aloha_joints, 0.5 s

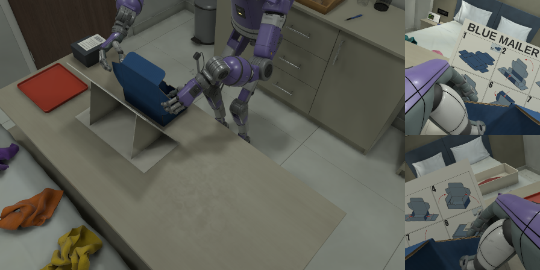R joints 92 49 -72 91 43 -33 101, 680 -145 172, 34 72 -61, 90 -43 0, 30, tips 15 25 124, 21 70 126, 4 70 125, -13 69 121. L joints 60 16 -7 94 31 -64 55, 675 146 173, 36 -71 -61, -89 -45 0, 30, tips 15 -24 124, 21 -70 125, 4 -70 125, -13 -69 122. Torso joints 417. Base. Camera 1312 852 1121, -49 -41 -77, -66 75 3
[1.045, 0.272, -0.114, 1.634, 0.534, -1.115, 0.963, 0.32, 0.015, -0.024, 0.124, 0.021, -0.070, 0.125, 0.004, -0.070, 0.125, -0.013, -0.069, 0.122, 1.613, 0.860, -1.262, 1.593, 0.757, -0.575, 1.762, 0.31, 0.015, 0.025, 0.124, 0.021, 0.070, 0.126, 0.004, 0.070, 0.125, -0.013, 0.069, 0.121, 0.417, 0.000, 0.000, 0.000]

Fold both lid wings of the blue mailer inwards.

[1.044, 0.272, -0.114, 1.634, 0.534, -1.115, 0.963, 0.13, 0.015, -0.033, 0.124, 0.021, -0.061, 0.125, 0.004, -0.059, 0.125, -0.013, -0.057, 0.122, 1.613, 0.860, -1.262, 1.593, 0.757, -0.575, 1.762, 0.11, 0.015, 0.034, 0.124, 0.021, 0.058, 0.125, 0.004, 0.059, 0.125, -0.013, 0.061, 0.121, 0.417, 0.000, 0.000, 0.000]
